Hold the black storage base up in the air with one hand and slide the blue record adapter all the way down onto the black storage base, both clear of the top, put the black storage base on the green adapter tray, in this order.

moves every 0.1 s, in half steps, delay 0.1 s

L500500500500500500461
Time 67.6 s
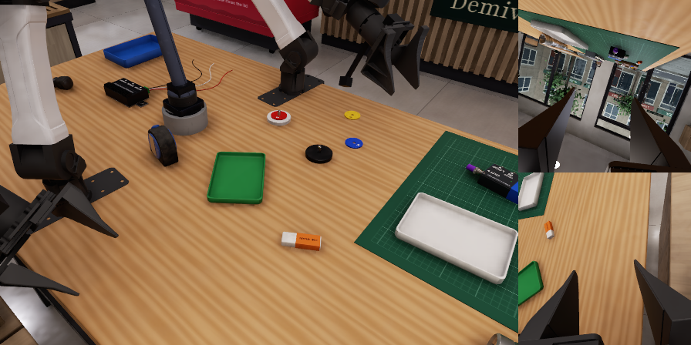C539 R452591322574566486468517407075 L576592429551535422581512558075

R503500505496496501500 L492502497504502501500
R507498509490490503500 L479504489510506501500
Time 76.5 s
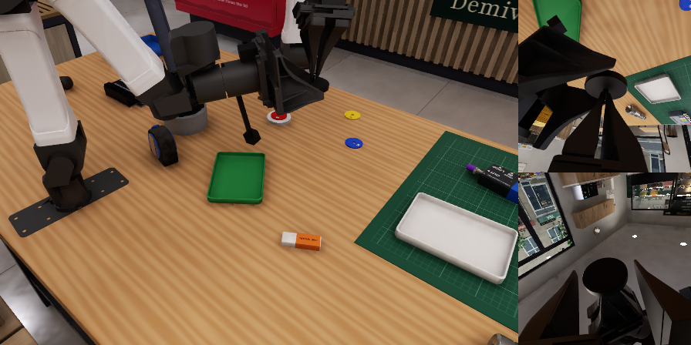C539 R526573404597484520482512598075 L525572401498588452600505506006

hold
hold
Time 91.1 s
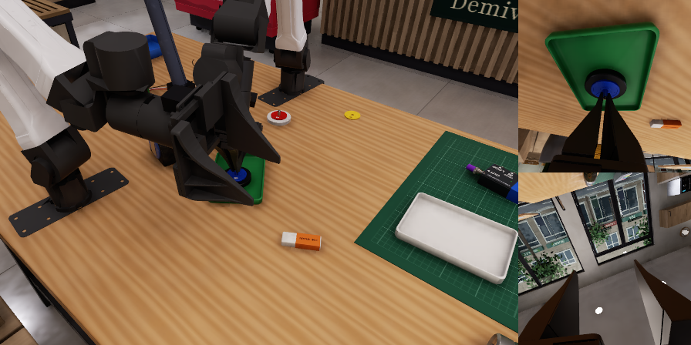C539 R503571338591500459541500591075 L490613389491592463594496467006

hold
L500500500500500500500
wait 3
L500500500500500500518
hold
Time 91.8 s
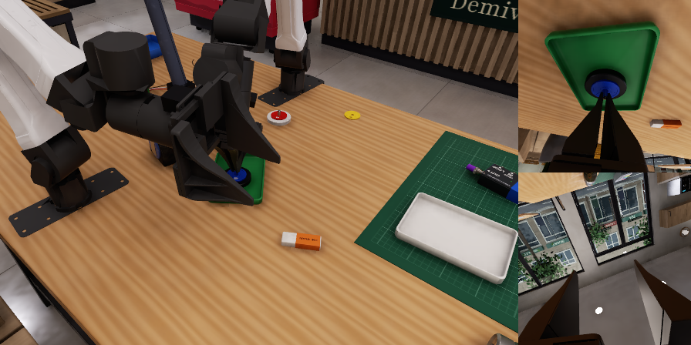C539 R503571338591500459541500591075 L489612389491592463594496467006

hold
hold
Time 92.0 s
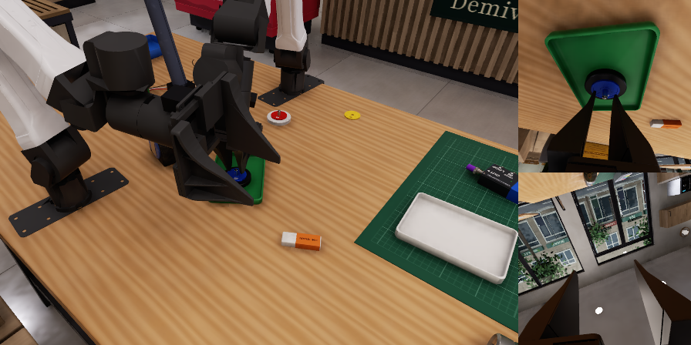C539 R503571338591500459541500591075 L489612389491592463594496467024

L500498500500500500540
L502490500500500500540
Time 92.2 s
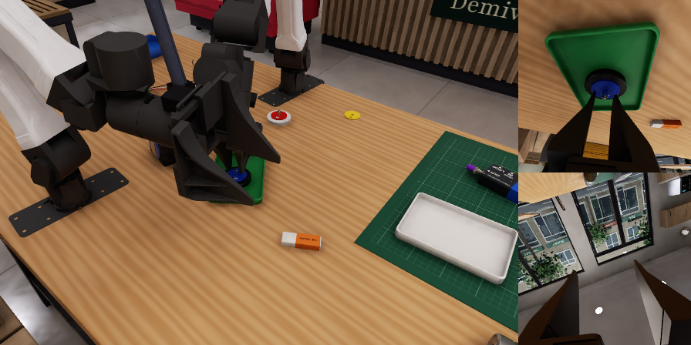C539 R503571338591500459541500591075 L489612389491592463594496467035

L502472502500500500529
L501442506
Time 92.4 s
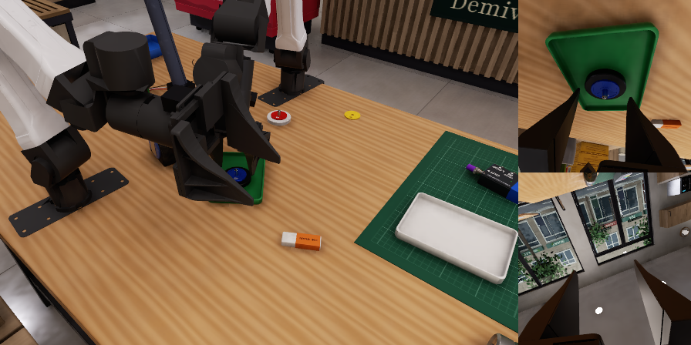C539 R503571338591500459541500591075 L490612389491593463594496467073

L504418513
L507404523
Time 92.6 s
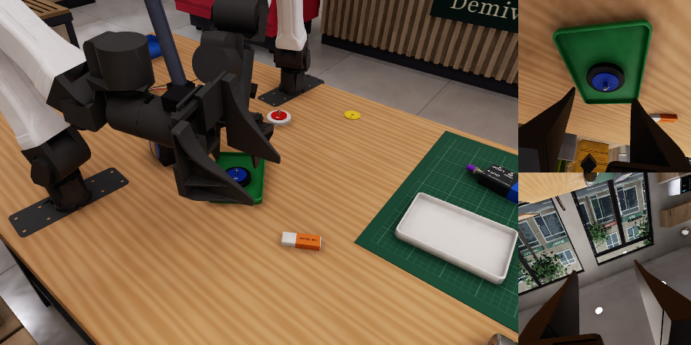C539 R503571338591500459541500591075 L490606390491593463594496467075

L508410529500500500500
L507428525
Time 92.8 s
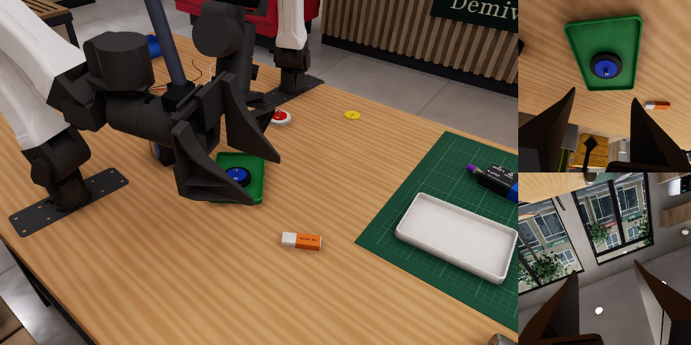C539 R503571338591500459541500591075 L491597392491592463594496467075

L504454517
L501478510
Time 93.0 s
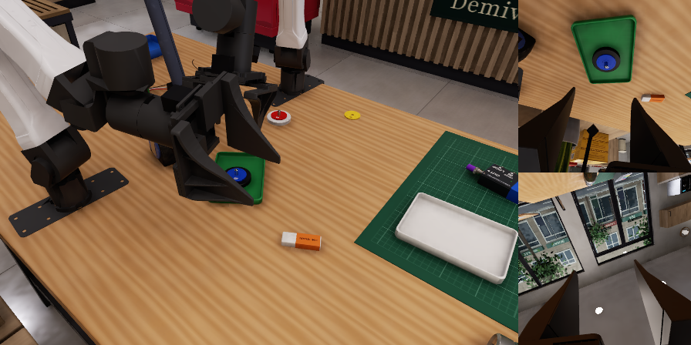C539 R503571338591500459541500591075 L491590394491593463594496467075

hold
hold
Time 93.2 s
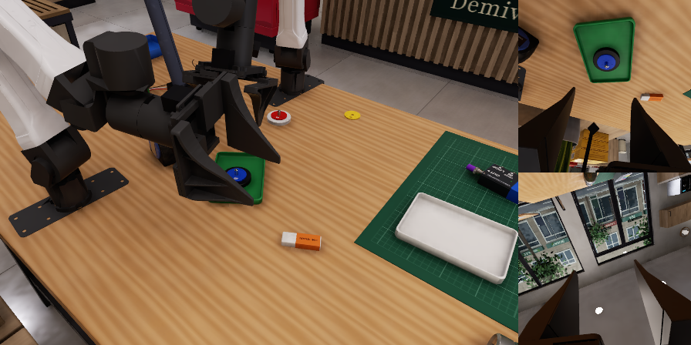C539 R503571338591500459541500591075 L491589395491593464594496467075

hold
hold
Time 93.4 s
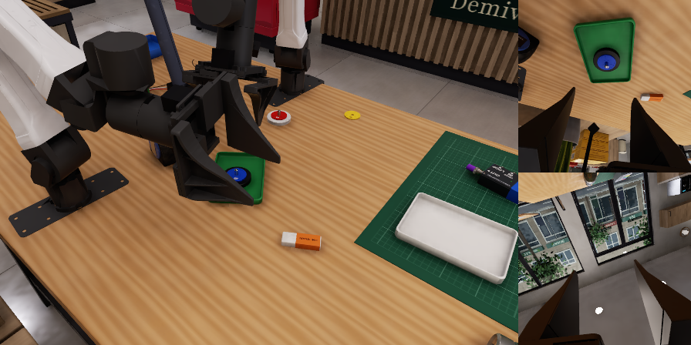C539 R503571338591500459541500591075 L491589395491593464594496467075

hold
hold
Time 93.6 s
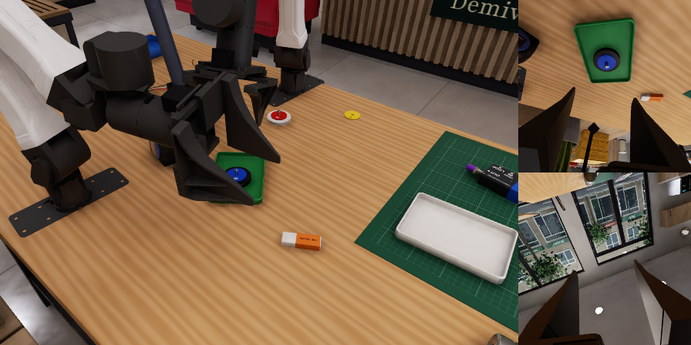C539 R503571338591500459541500591075 L491589395491593464594496467075

hold
hold
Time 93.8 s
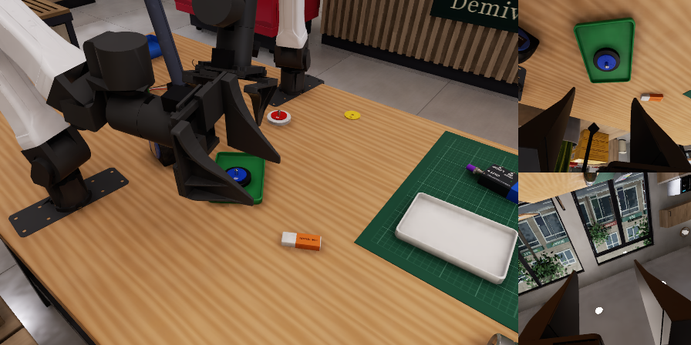C539 R503571338591500459541500591075 L491589395491593464594496467075

hold
hold
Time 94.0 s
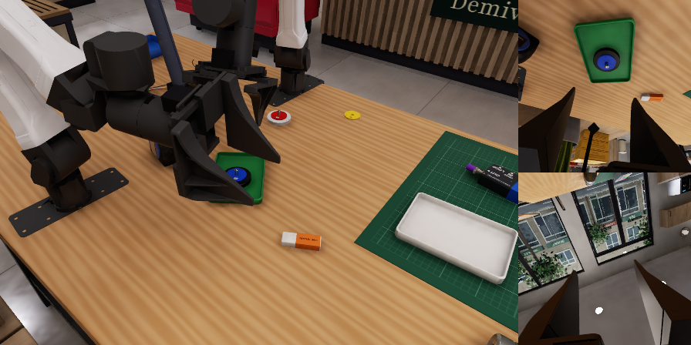C539 R503571338591500459541500591075 L491589395491593464594496467075

done
